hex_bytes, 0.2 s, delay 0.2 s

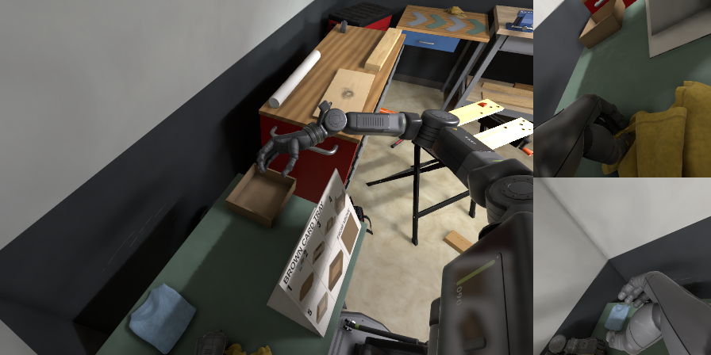R 5 508 462, -38 31 -87, -92 0 40, 51, tips 15 14 124, 21 80 125, 4 80 125, -13 80 121, -27 83 109. L -149 875 88, 0 100 -1, -2 -1 -100, 4, tips 16 -43 120, 21 -61 123, 4 -64 124, -12 -64 122, -27 -66 109. Base. Camera 1689, -2 76 65, 100 2 0

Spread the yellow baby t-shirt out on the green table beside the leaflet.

8007FA7FB8008008007788008008008008008008008008008008008008008008008047FA80A800800800E537FD84881B8007DB80D7FC7F9814800811800800813800800800800
